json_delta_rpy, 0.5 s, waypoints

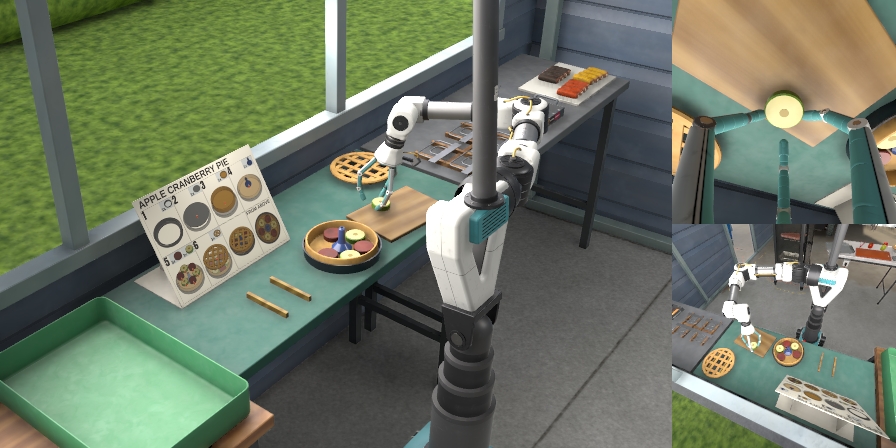R 562 -352 37, 23 13 -96, -2 99 13, 56, tips 0 -37 199, 30 20 199, -25 14 198. Base. Camera -766 1474 1355, 53 -66 -53, -78 -63 0

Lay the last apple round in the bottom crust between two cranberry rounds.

{"arm": {"position": {"x": 1.5, "y": 39.9, "z": 79.2}, "rotation": {"roll": 0.0, "pitch": 0.7, "yaw": 0.6}, "grip": 0.23, "thumb": {"thumb_x": 0.0, "thumb_y": 5.0, "thumb_z": -0.7}, "index": {"index_x": -5.3, "index_y": -7.5, "index_z": -1.1}, "middle": {"middle_x": -0.1, "middle_y": 0.0, "middle_z": 0.1}}, "base": {"forward": 0.0, "left": 0.7, "turn_left": 0.0}}
